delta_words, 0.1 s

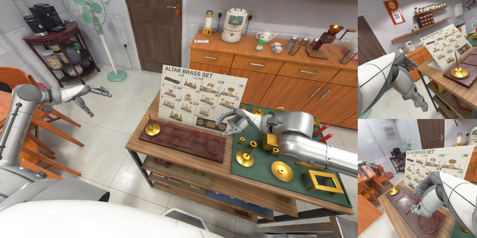R 170 463 330, -73 67 -11, -16 -1 99, 30, tips 15 27 134, 26 74 135, 7 74 135, -11 43 71. L -374 474 474, 44 89 13, -55 38 -75, 104, tips 9 10 133, 25 -112 135, 6 -113 135, -11 -113 131. Base. Camera 652, 0 77 63, 100 0 0

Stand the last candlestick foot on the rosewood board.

R right 51 down 1 near 18 ccw 2 close 1t500500500r500500500 L right 0 tipaway 0 B500500500
